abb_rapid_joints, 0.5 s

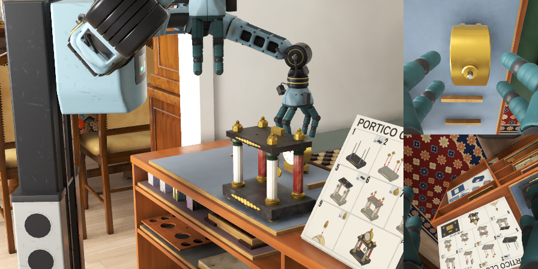R joints 129 73 -85 137 129 -109 -19, 268 -231 424, 0 0 -100, 0 100 0, 112, tips 19 -66 131, 19 66 131, -19 66 131, -19 -66 131. L joints 91 59 -112 80 -86 70 50, 511 386 127, 0 0 -100, 87 50 0, 60, tips 18 38 131, 19 -38 131, -19 -38 131, -19 38 131. Torso joints 754. Base. Camera 276 -1463 603, -2 97 -25, 100 1 -2
T_ROB_R: MoveAbsJ [128.5,73.1,-85.3,136.6,129.5,-108.8,-19.3], vmax, fine, tool0;
T_ROB_R: g_MoveTo 111.7;
T_ROB_R: Set_thumb [18.6,-65.9,131.1];
T_ROB_R: Set_index [18.6,65.7,131.2];
T_ROB_R: Set_middle [-18.6,65.7,131.2];
T_ROB_R: Set_ring [-18.6,-65.7,131.2];
T_ROB_L: MoveAbsJ [90.7,59.3,-111.5,80.5,-85.9,69.5,50.2], vmax, fine, tool0;
T_ROB_L: g_MoveTo 60.4;
T_ROB_L: Set_thumb [18.2,38.2,130.8];
T_ROB_L: Set_index [18.6,-38.4,131.1];
T_ROB_L: Set_middle [-18.6,-38.2,131.3];
T_ROB_L: Set_ring [-18.6,38.3,131.4];
Set_torso [753.7];
Set_base [0.0,0.0,0.0];

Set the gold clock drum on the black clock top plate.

T_ROB_L: MoveAbsJ [86.9,57.5,-111.9,78.0,-86.4,65.6,49.9], vmax, fine, tool0;
T_ROB_L: g_MoveTo 59.9;
T_ROB_L: Set_thumb [18.1,38.0,130.8];
T_ROB_L: Set_index [18.6,-38.8,131.3];
T_ROB_L: Set_middle [-18.6,-37.9,131.3];
T_ROB_L: Set_ring [-18.6,38.0,131.4];
